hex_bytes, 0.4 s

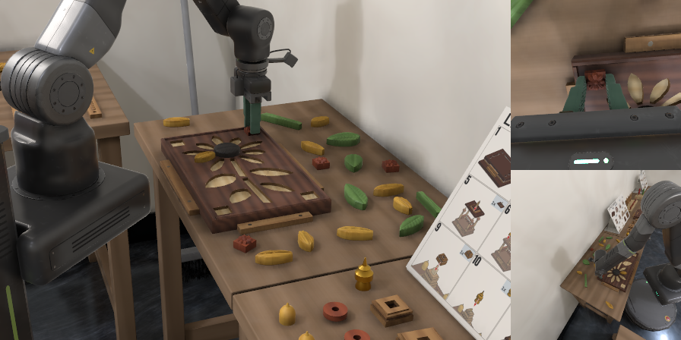R -6 634 1538, 0 100 0, 35 0 -94, 27. Camera 679, 0 44 90, 100 0 0

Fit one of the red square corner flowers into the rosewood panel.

8007FF7F88008008009DC
